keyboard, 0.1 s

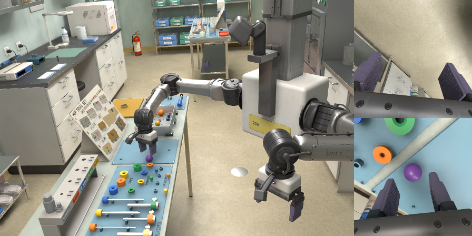R -203 802 1412, 0 100 1, -81 -1 58, 50. L 218 600 719, 0 100 0, -63 0 78, 94. Base. Camera 864, -3 42 91, 100 8 0

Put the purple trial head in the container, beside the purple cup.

R> f4
